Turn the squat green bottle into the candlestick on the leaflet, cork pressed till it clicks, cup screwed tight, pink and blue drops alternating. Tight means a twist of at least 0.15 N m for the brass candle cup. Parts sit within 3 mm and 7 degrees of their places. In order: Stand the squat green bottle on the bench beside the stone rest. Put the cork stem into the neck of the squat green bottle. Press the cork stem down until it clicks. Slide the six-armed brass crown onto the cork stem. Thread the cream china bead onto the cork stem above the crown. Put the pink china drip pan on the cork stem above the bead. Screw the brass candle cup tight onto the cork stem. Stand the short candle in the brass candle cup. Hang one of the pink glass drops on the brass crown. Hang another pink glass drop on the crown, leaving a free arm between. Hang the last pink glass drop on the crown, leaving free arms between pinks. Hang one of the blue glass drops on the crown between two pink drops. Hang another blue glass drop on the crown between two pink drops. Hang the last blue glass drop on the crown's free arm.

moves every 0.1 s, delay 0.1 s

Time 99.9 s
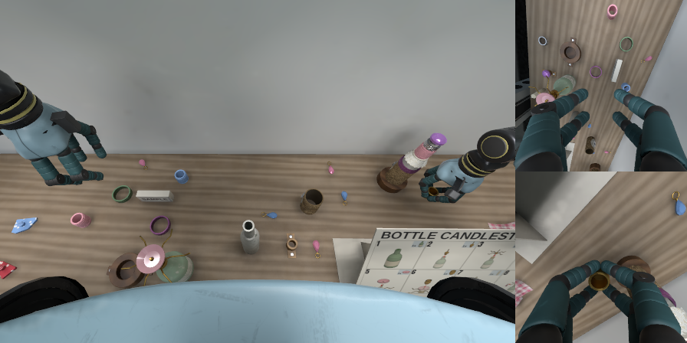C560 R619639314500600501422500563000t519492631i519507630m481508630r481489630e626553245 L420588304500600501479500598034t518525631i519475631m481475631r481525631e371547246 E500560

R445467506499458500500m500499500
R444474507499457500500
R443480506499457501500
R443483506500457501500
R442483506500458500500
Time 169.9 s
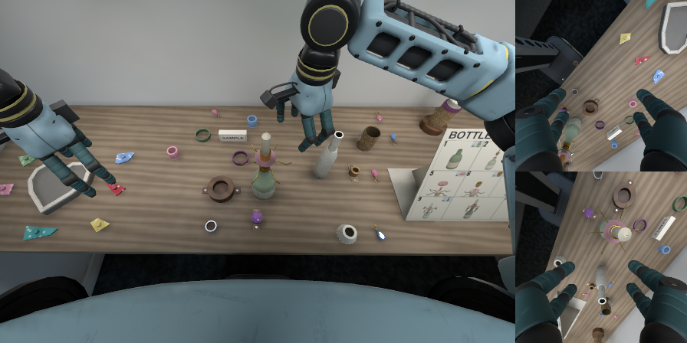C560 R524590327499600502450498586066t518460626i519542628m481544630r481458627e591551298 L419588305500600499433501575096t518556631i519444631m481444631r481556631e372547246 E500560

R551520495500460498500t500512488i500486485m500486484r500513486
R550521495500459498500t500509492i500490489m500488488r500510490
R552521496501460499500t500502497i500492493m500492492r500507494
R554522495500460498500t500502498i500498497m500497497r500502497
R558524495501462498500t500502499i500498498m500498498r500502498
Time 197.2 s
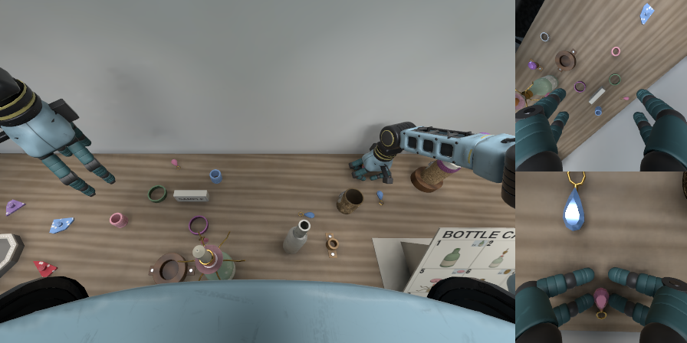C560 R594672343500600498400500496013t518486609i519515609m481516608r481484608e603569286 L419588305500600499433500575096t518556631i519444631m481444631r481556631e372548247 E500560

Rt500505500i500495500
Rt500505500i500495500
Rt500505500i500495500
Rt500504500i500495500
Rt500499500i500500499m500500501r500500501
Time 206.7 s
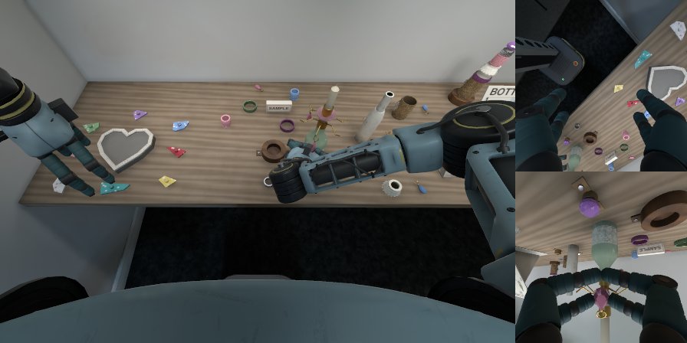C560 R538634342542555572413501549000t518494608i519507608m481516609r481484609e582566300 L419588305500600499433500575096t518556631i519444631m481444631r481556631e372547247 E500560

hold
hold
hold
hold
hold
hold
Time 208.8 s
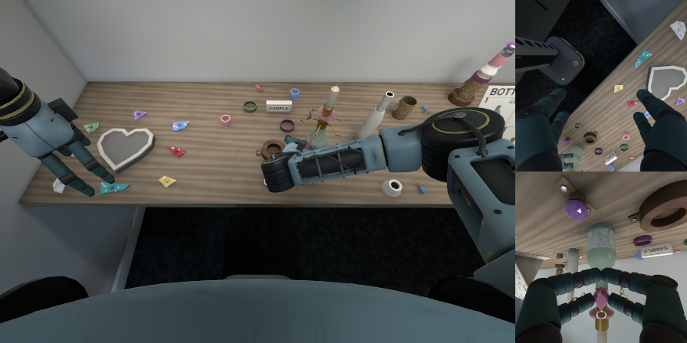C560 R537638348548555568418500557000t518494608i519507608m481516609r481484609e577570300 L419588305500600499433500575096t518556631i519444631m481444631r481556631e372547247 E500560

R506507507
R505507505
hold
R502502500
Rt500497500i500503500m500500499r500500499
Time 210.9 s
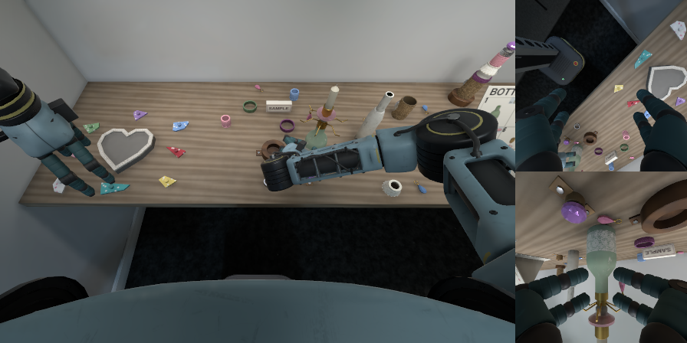C560 R537639348548555568418500558027t518478609i519522609m481522609r481478609e575570301 L419588305500600499433500575096t518556631i519444631m481444631r481556631e372547247 E500560

R492494488
R496496492
R498498494
R499499496
hold
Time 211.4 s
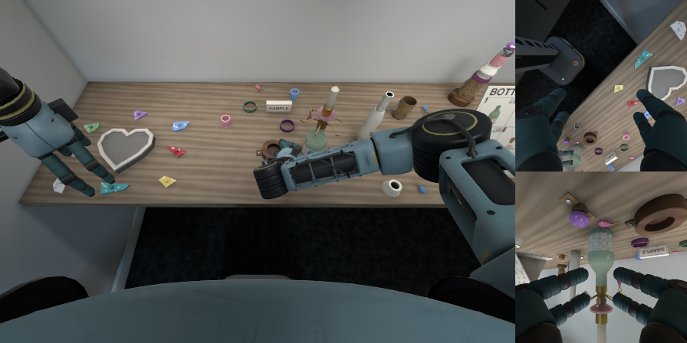C560 R533637343548555568418500558027t518478609i519522609m481522609r481478609e574571301 L419588305500600499433500575096t518556631i519444631m481444631r481556631e372547247 E500560

hold
hold
Rt500502503i500500503m500499503r500500503
Rt500513511i500497514m500497514r500503514
Rt500527515i500493525m500492526r500507526
Rt500540511i500490526m500490527r500510526
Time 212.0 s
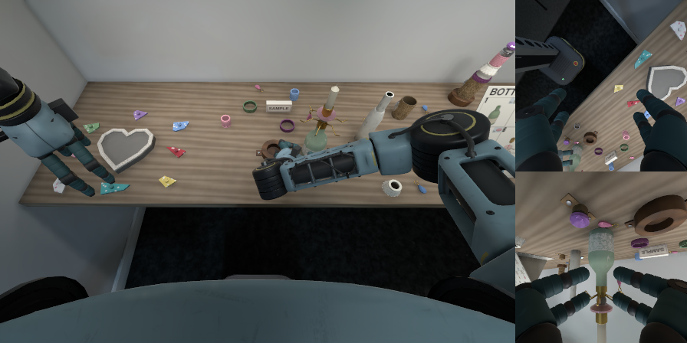C560 R533637343548555568418500558024t519481613i519522613m481522613r481478613e574571301 L419588305500600499433500575096t518556631i519444631m481444631r481556631e372547247 E500560

Rt500545499i500491518r500509518
Rt500535492i500492508m500492507r500508508
hold
Rt499518486i500491500r500504500
Rt497506494i500479494m500495495r500507494
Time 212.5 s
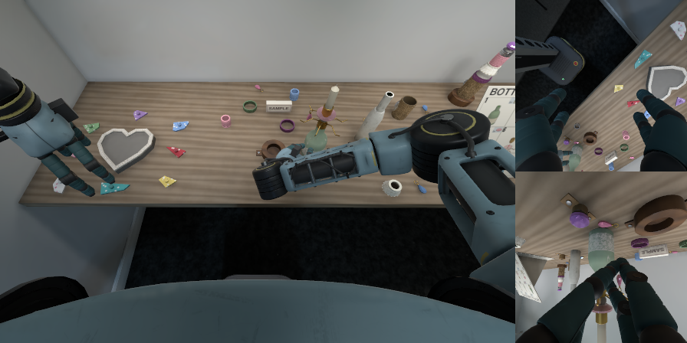C560 R533637343548555568418500558000t519520629i519530641m481512640r481487640e574571301 L419588305500600499433500575096t518556631i519444631m481444631r481556631e372547247 E500560

Rt489492500i500481483m500499485r500501483
Rt485481503i500483470m500501471r500500471
Rt486481502i500488471m500504470r500495470
Rt494490500i500493476m500505477r500495478
Rt496494500i500500489
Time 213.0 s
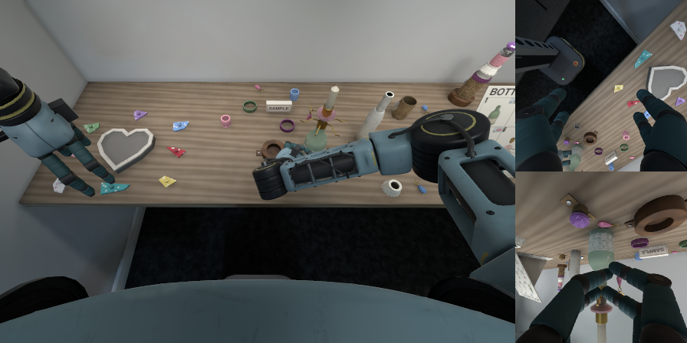C560 R533637343548555568418500558000t505505631i519515620m481509618r481492617e574571301 L419588305500600499433500575096t518556631i519444631m481444631r481556631e372547247 E500560

Rt498497501i500502496
Ri500500497
R500501502500503503500t499499501i500499496r500499499
R499505506498509509500t499502500
R498510512497517515500t499501500i500499498
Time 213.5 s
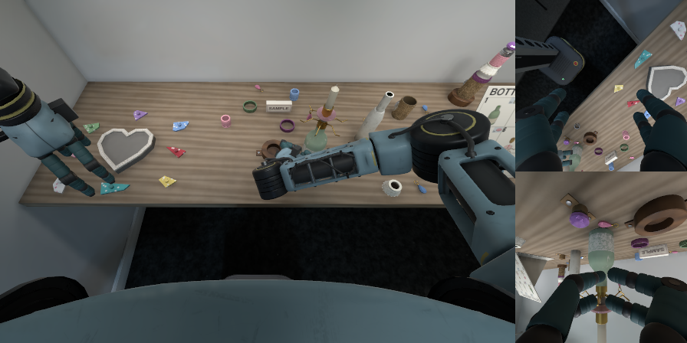C560 R533637343549555568419500558000t502499632i519515608m481513606r481488606e574571301 L419588305500600499433500575096t518556631i519444631m481444631r481556631e372547247 E500560

R498514517496524520500t499501500i500499499
R497516518497528523500e493510497
R497515518499529525500
R497514517501530525500
R497514516503530525500
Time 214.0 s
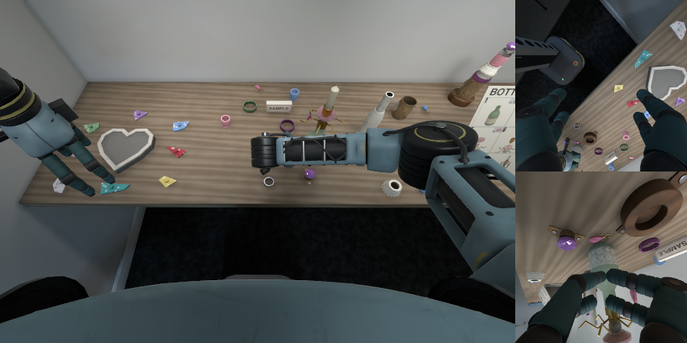C560 R531644350550573547447483583000t501500632i519513606m481513606r481487606e571576300 L419588305500600499433500575096t518556631i519444631m481444631r481556631e372547247 E500560

R498515515505530524500
R499518514506528523500
R500519511505523518500
R500519506503513511500
R500515502502505505500
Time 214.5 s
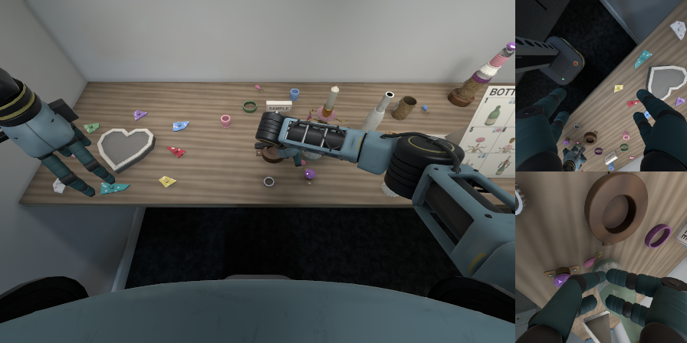C560 R530652357539587531498467594000t501500632i519513606m481513606r481487606e569581297 L419588305500600499433500575096t518556631i519444631m481444631r481556631e372547247 E500560

hold
hold
hold
hold
hold
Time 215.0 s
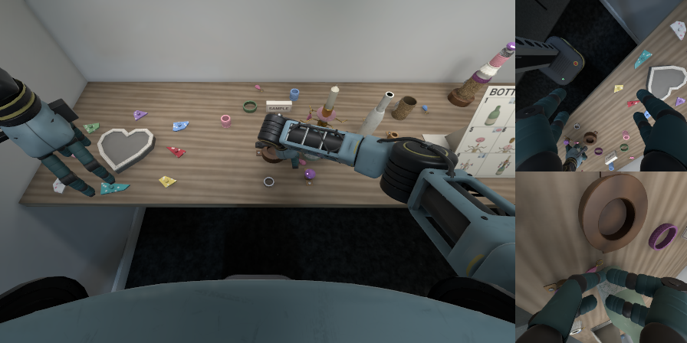C560 R530656357537588531504466594000t501500632i519513606m481513606r481487606e568583296 L419588305500600499433500575096t518556631i519444631m481444631r481556631e372547247 E500560

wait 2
R505506501
R509512503500501500500
R511517505
R510517505
R508516504
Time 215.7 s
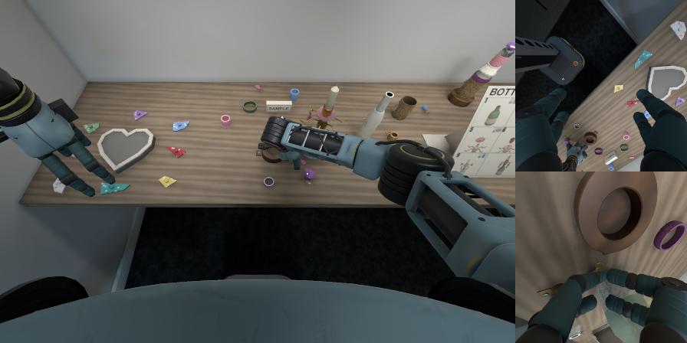C560 R532660359537588530504466594000t501500632i519513606m481513606r481487606e567584296 L419588305500600499433500575096t518556631i519444631m481444631r481556631e372547247 E500560

R506514503e494502500
R505513502e494501500
R505510502
R503506501
R501503498
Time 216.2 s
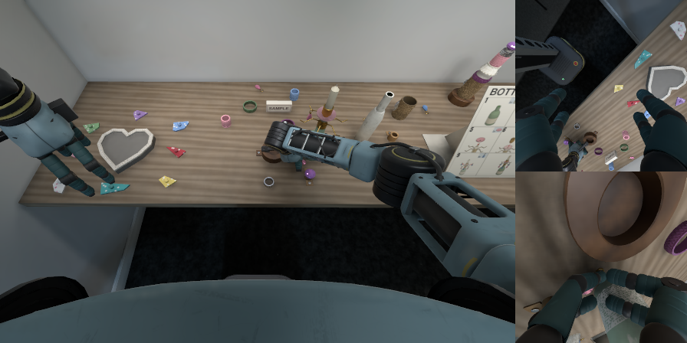C560 R535666360537588530504466594000t501500632i519513606m481513606r481487606e565586295 L419588305500600499433500575096t518556631i519444631m481444631r481556631e372547247 E500560

R499501493500500501500
R498501487499500502500
R496500481498500502500
R496500477497500503500t500497502
R495499475497500503500t500496502
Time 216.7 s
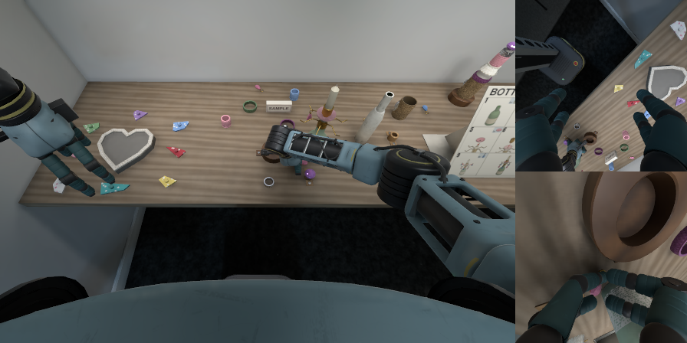C560 R533667356535589529505467594000t501503631i519513606m481513606r481487606e567586295 L419588305500600499433501575096t518556631i519444631m481444631r481556631e372547247 E500560

R496500475497500503500t500495502
R495500475497500503500
R495500475497500503500t500495502
R494500475497500503500
R493500475497500503500t500494502
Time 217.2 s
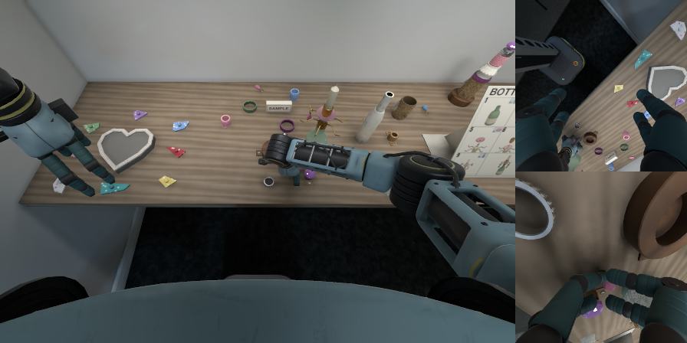C560 R531666346531591526506471595000t501502632i519513606m481513606r481487606e573588293 L419588305500600499433500575096t518556631i519444631m481444631r481556631e372547247 E500560

R491501476497500503500
R490501477497500503500e503501498
R488501478497500503500t500494502
R487501479497500503500
R486501479497500503500
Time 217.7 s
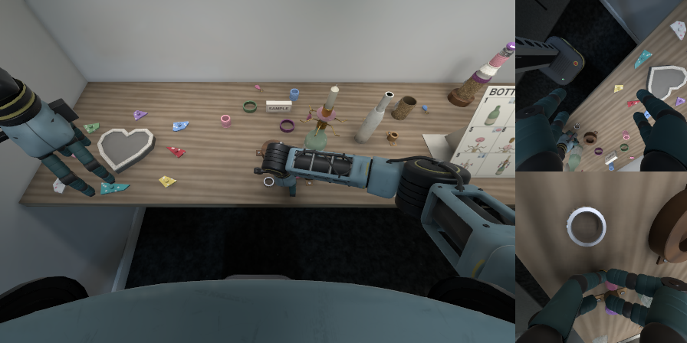C560 R526666336527594523507474596000t501502632i519513606m481513606r481487606e575589291 L419588305500600499433500575096t518556631i519444631m481444631r481556631e372547247 E500560

R486500479497500503500t500493503
R488496480497500503500
R490489483
R494474489499500502500t500495502
R497461495t500501499
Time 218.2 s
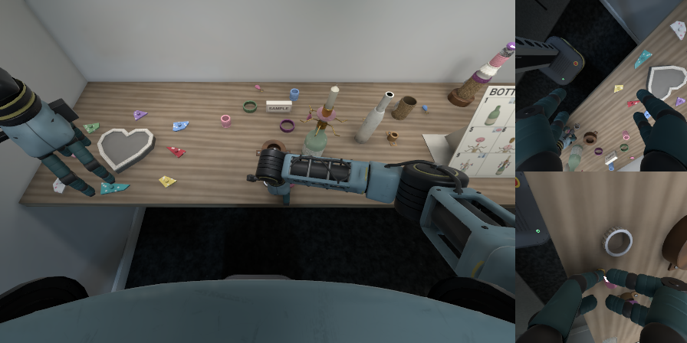C560 R520664328523595519508478597001t501496634i519513606m481513606r481487606e575590290 L419588305500600499433500575096t518556631i519444631m481444631r481556631e372547247 E500560

R500458498t500504498
R501464499t500505498e505486508
R501475499
R501485500
R501491499
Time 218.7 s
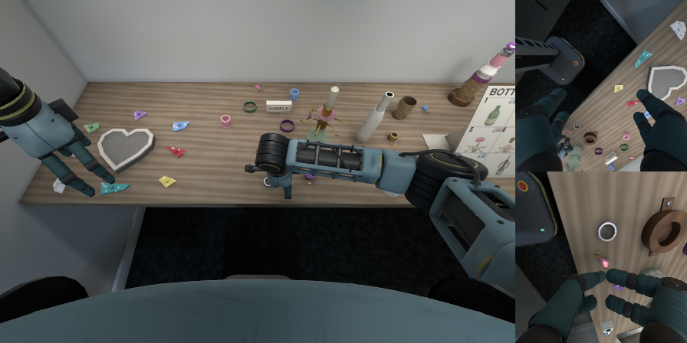C560 R519649327522595520508478597000t501500632i519513606m481513606r481487606e579585292 L419588305500600499433500575096t518556631i519444631m481444631r481556631e372547247 E500560

R501493499
R501495499
hold
hold
hold
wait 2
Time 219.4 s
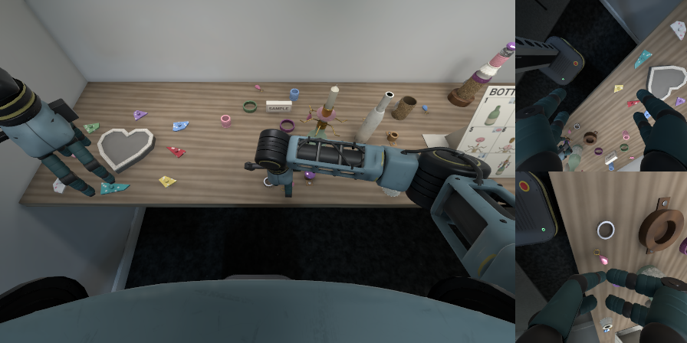C560 R519647327523595519508478597000t501500632i519513606m481513606r481487606e579584293 L419588305500600499433500575096t518556631i519444631m481444631r481556631e372547247 E500560

hold
Rt501497501i500501503m500502503r500498503
Rt505481505i500511515m500512515r500488515
Rt510459506i500531525m500532525r500468525
Rt514445500i500544523m500544523r500456523
Rt511453494i500539513m500539513r500461513
Rt506469492i500529503m500528503r500472503
Rt504486495m500515499r500485499
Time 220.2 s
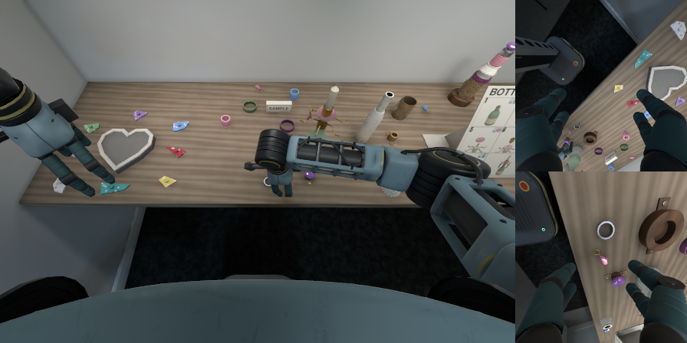C560 R519647327523595519508478597086t514448636i519551632m481551632r481449632e579584293 L419588305500600499433500575096t518556631i519444631m481444631r481556631e372547247 E500560

hold
hold
R504502501498496501500t501512500i500489500m500488500r500512500
R508505504496491502500
R514510507493484504500t501511500m500488500r500512500
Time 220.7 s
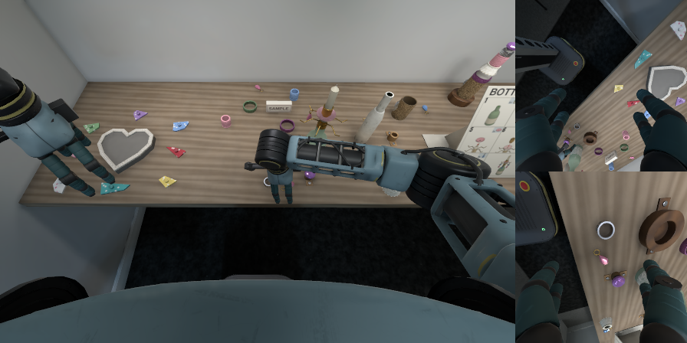C560 R519647327523596519508479597112t518435631i519566631m481566631r481434631e579584293 L419588305500600499433500575096t518556631i519444631m481444631r481556631e372547247 E500560

R518515510491477505500t500510499i500491499m500489499r500510499
R522518513488472506500t500511498i500490499m500489498r500511499
R523520514488470507500t500511494i500490499m500489494r500511494
R522522514488471507500t500514486i500489492m500486487r500513488
R519524511490475506500t500516483i500487486m500484483r500517483
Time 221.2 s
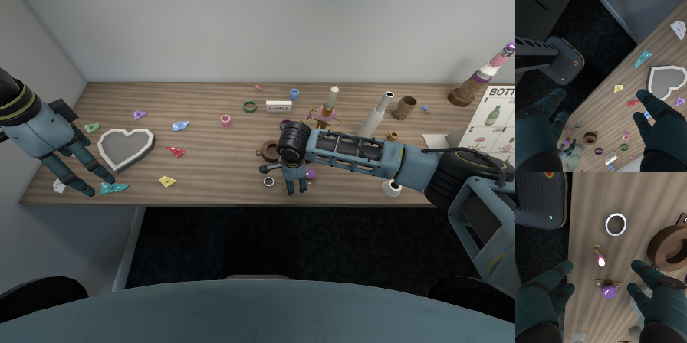C560 R526653332512599511478492597078t518455630i519549631m481546630r481453631e587582291 L419588305500600499433500575096t518556631i519444631m481444631r481556631e372547247 E500560

R513522507494483504500t500513486i500484483m500486485r500514485
R506518503t500509490i500487485m500490489r500511488
R502511500t500506495i500490489m500492493r500508492
Rt500502497i500492493m500498497r500502497
R501501499500500500500t500502499i500498497m500498498r500502498
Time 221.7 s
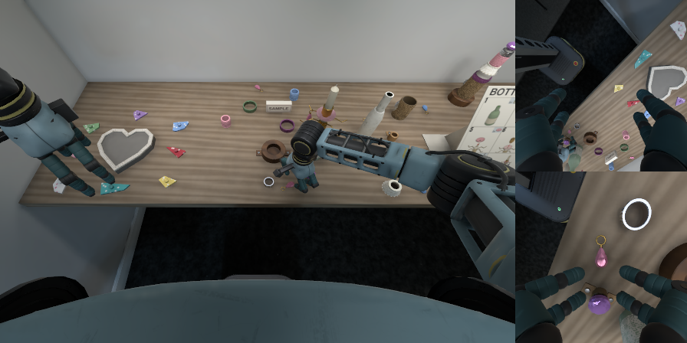C560 R532663335503600502452500588037t518475610i519528613m481526611r481474611e587583289 L419588305500600499433500575096t518556631i519444631m481444631r481556631e372547247 E500560

Ri500497498m500498499r500502499
Rt500502499m500498499
R500499499t500501500i500500499m500500499r500500499
Ri500499500m500499500r500501500
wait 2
R500508499
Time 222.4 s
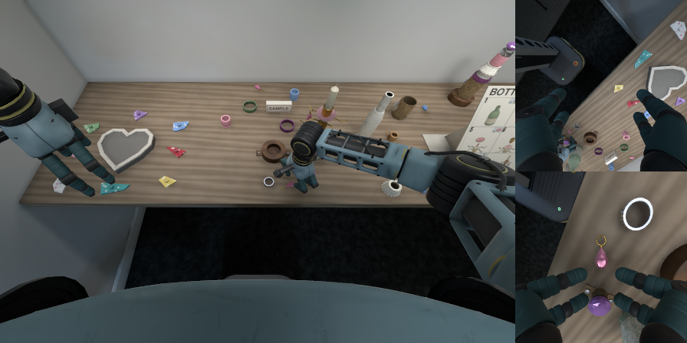C560 R532663335503600502452500588030t519477609i519523609m481523609r481477609e587584289 L419588305500600499433500575096t518556631i519444631m481444631r481556631e372547247 E500560

R500516499500499500500
R500520499
R500518500500499500500
R500515499
R501513499
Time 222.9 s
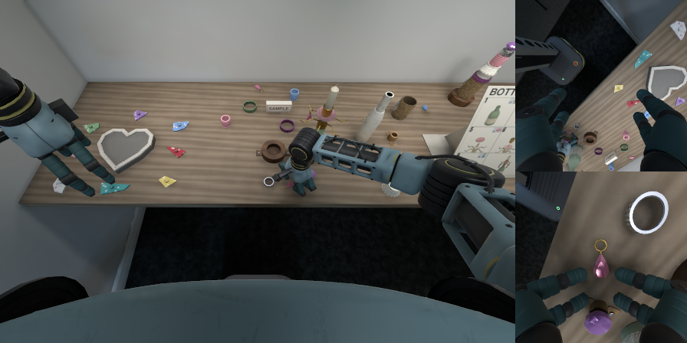C560 R531670336503600501451500587030t519477609i519523609m481523609r481477609e585586289 L419588305500600499433500575096t518556631i519444631m481444631r481556631e372547247 E500560

hold
hold
R501503499t500505501i500496501m500495500r500505500
hold
Ri500496501m500495500r500505500
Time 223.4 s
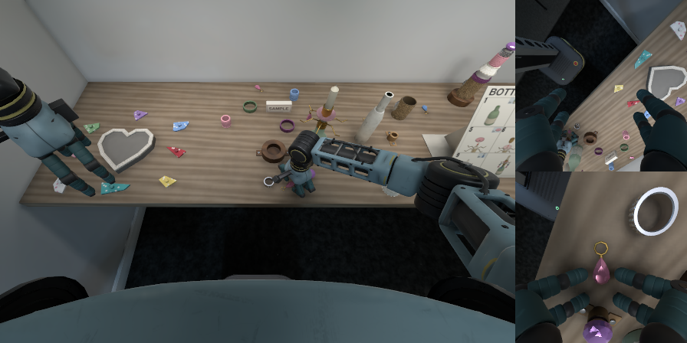C560 R531672336502600501451500587028t518478609i519523608m481522609r481478609e584587289 L419588305500600499433500575096t518556631i519444631m481444631r481556631e372548247 E500560

Rt500504501i500496501m500495500r500505500
Rt500504501i500496501m500495500r500505500
Rt500504501i500496501m500495500r500505500
Rt500504501i500496501m500495500r500505500
Rt500499501i500501501m500495500r500505500
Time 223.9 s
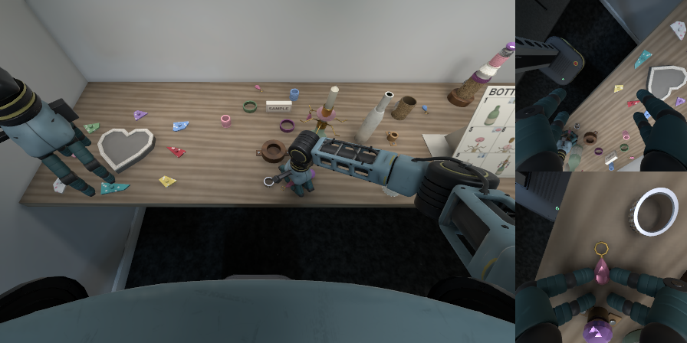C560 R531672336502600501451500587015t518485609i519517609m481514609r481486609e583587289 L419588305500600499433500575096t518556631i519444631m481444631r481556631e372548247 E500560

Rm500495500r500505500
Rt500498500m500495500r500505500
Rm500495500r500505500
Rm500495500r500505500
Rt500501500i500499500m500499499r500501499
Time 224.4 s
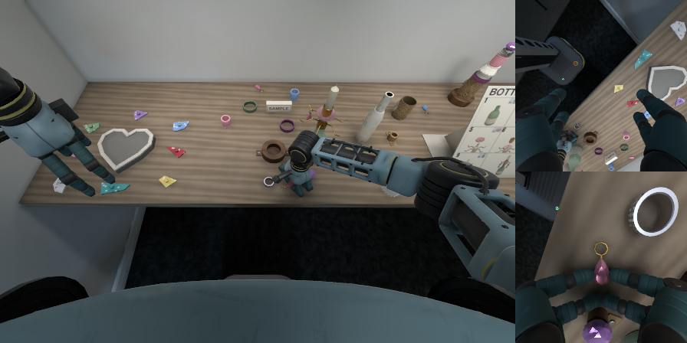C560 R531672336502600501451500587015t518485608i519516608m481507609r481493609e584587289 L419588305500600499433500575096t518556631i519444631m481444631r481556631e372548247 E500560

Rt500502499i500497499m500498497r500502497
R501501499
R501497499t500503500i500496499e501496503
R501493499
R501489500
R501485499
R501481499
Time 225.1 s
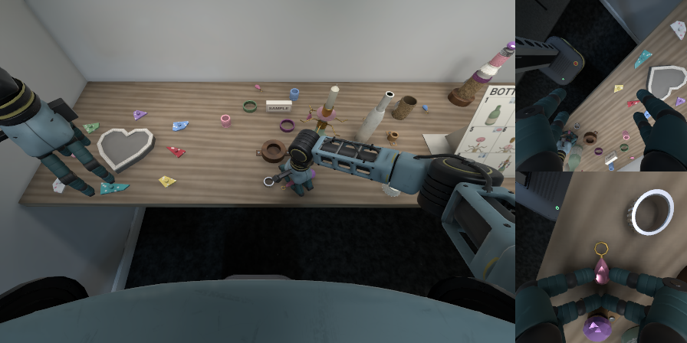C561 R531670335503600501451500587014t518486609i519516608m481506608r481493608e584586289 L419588305500600499433500575096t518556631i519444631m481444631r481556631e372547247 E500560

R501480499m500498499r500502499
R501485499t500502499i500497499m500499500r500501500
R501491499
hold
hold
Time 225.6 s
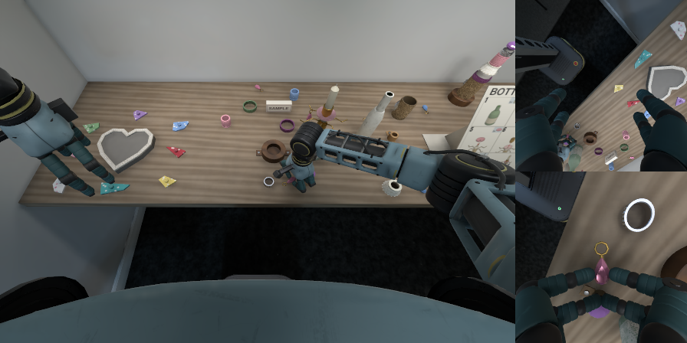C560 R531664335503600502451500587014t518486609i519516609m481507608r481493608e587583290 L419588305500600499433500575096t518556631i519444631m481444631r481556631e372547247 E500560

hold
R500497500500492498500
R500495500501484496500
R501492500501476494500
R501491500502472493500
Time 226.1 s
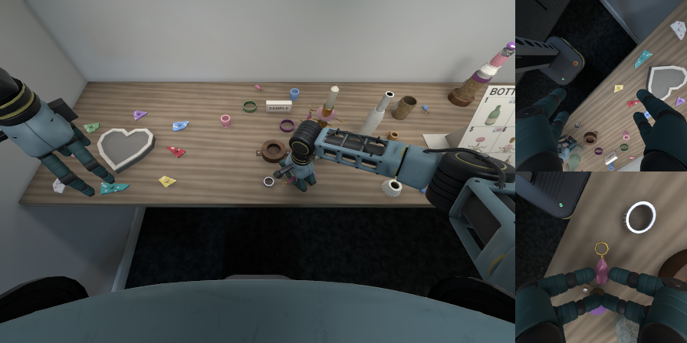C560 R531662336505600502443501582014t518486609i519516609m481507608r481493608e586583291 L419588305500600499433500575096t518556631i519444631m481444631r481556631e372547247 E500560

R501491500501469492500
R501491501501468491500
R501491500501468490500m500498499r500502499e495488508
R501490500501468490500i500496498
R501490500500468490500m500497498r500503498
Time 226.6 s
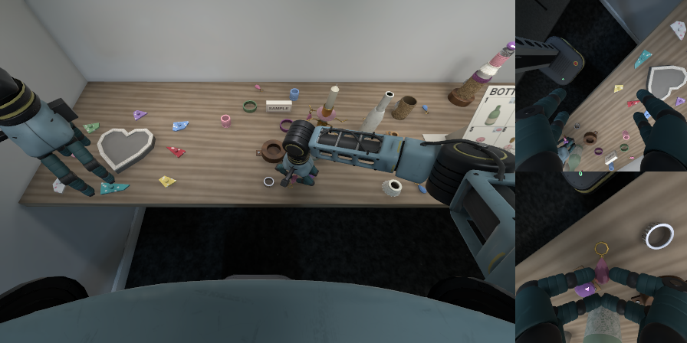C560 R532659336515599509413509548014t518486609i519516609m481507608r481493608e585579293 L419588305500600499433500575096t518556631i519444631m481444631r481556631e372547247 E500560

R501491500499469490500t500503498i500495497
R501491501499469489500
R501491501499469488500
R502491500498469488500
R501490500498470488500
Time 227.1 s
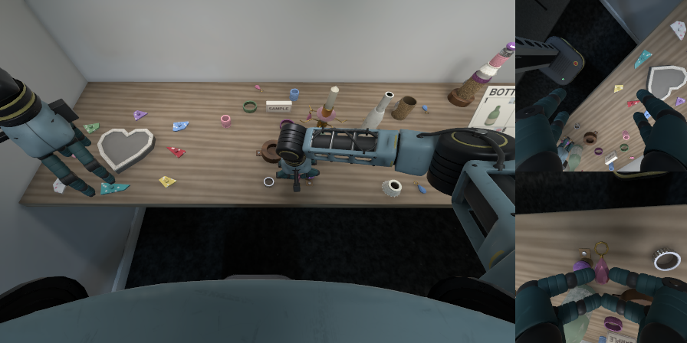C560 R532655337525595518403525500014t518486609i519516609m481506608r481494608e583575296 L419588305500600499433500575096t518556631i519444631m481444631r481556631e372547247 E500560

R501490500498470487500e494488507
R502490500498470486500e492487508
R502491500497470486500e493487507
R501491500497471485500e493489506
R501491500497471485500e493488506
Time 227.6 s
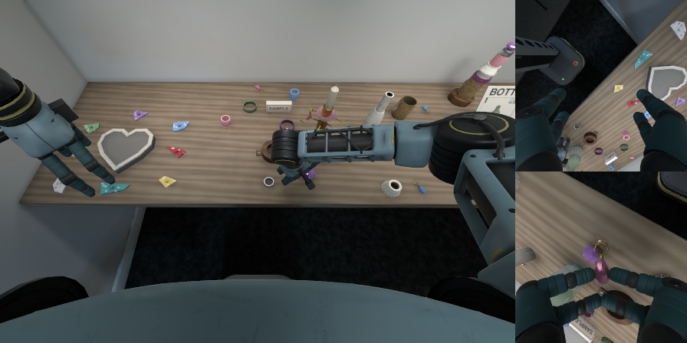C560 R533650338533590528421543456014t518486609i519516609m481506608r481494608e581569299 L419588305500600499433500575096t518556631i519444631m481444631r481556631e372547247 E500560

R501491500497471484500
R501491500496472483500
R501490500496472483500
R502490500496473482500
R502491500496473482500
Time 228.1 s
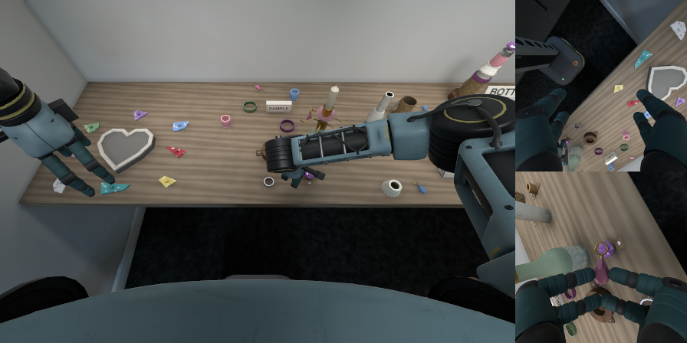C560 R533646339539583540461554425014t518486609i519516609m481506608r481494608e577564302 L419588305500600499433500575096t518556631i519444631m481444631r481556631e372547247 E500560

R502491500496473481500
R501491500495473481500
R502490500495474480500
R502490500495475479500
R502491500495475479500
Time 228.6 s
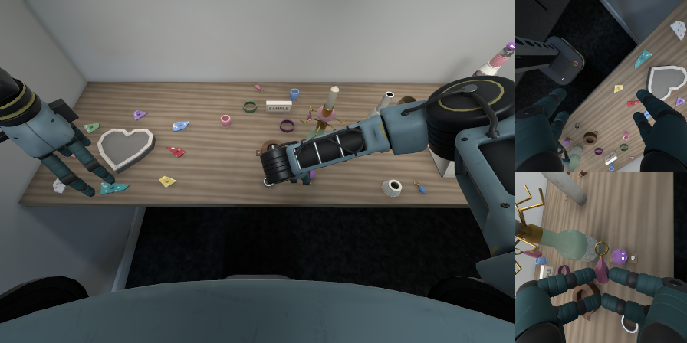C560 R533642339542575551507553416013t518486609i519516609m481506608r481494608e573559304 L419588305500600499433500575096t518556631i519444631m481444631r481556631e372547247 E500560

R502491500495476478500e486485504
R502490501495476478500e488489503
R502490500495477477500t500502499m500498499r500502499e491494502
R502491500495478477500e494496501
R502491500495478476500e494496501
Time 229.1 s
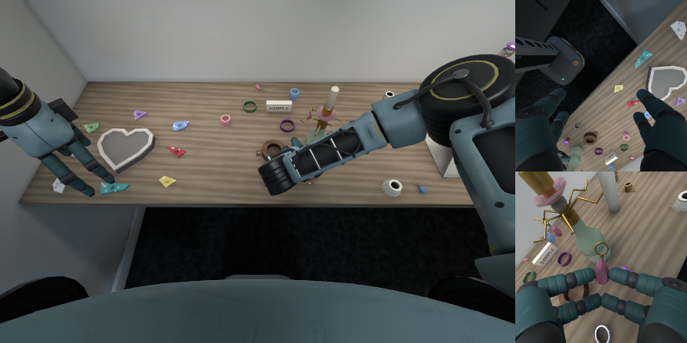C560 R534637340544564563559533426014t518486609i519516609m481506608r481494608e569553305 L419588305500600499433500575096t518556631i519444631m481444631r481556631e372547247 E500560

R504492503496478476500m500497498r500503498e497499500
R505495506496479477500e501502500 Le500501501
R507499510497485484500e506505499
R509504512498492491500e511509498
R507503509e509508498
